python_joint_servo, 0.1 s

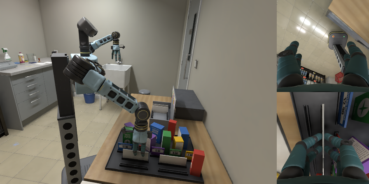R joints 52 123 -88 108 -78 55 104, 202 -589 909, 0 0 -100, 54 84 0, 1, tips 19 -8 132, 19 9 131, -19 9 131, -19 -8 131. L joints 144 73 -111 105 -67 115 -56, 381 359 1221, 0 0 -100, 0 -100 0, 112, tips 19 66 131, 19 -66 131, -19 -66 131, -19 66 131. Torso joints 734. Base. Camera -73 -1109 1431, 41 85 -34, 90 -42 4
right.servo_j([0.900, 2.150, -1.542, 1.884, -1.365, 0.954, 1.822])
right.gripper.move(0.001)
right.move_thumb(0.019, -0.008, 0.132)
right.move_index(0.019, 0.009, 0.131)
right.move_middle(-0.019, 0.009, 0.131)
right.move_ring(-0.019, -0.008, 0.131)
left.servo_j([2.505, 1.269, -1.939, 1.825, -1.164, 2.012, -0.973])
left.gripper.move(0.112)
left.move_thumb(0.019, 0.066, 0.131)
left.move_index(0.019, -0.066, 0.131)
left.move_middle(-0.019, -0.066, 0.131)
left.move_ring(-0.019, 0.066, 0.131)
torso.move(0.734)
base.move(0.000, 0.000, 0.000)

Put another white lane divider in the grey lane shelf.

right.servo_j([0.929, 2.232, -1.446, 1.922, -1.324, 1.076, 1.801])
right.gripper.move(0.000)
right.move_thumb(0.019, 0.002, 0.127)
right.move_index(0.019, -0.003, 0.125)
right.move_middle(-0.019, -0.003, 0.125)
right.move_ring(-0.019, 0.003, 0.126)
left.servo_j([2.505, 1.270, -1.939, 1.825, -1.165, 2.012, -0.974])
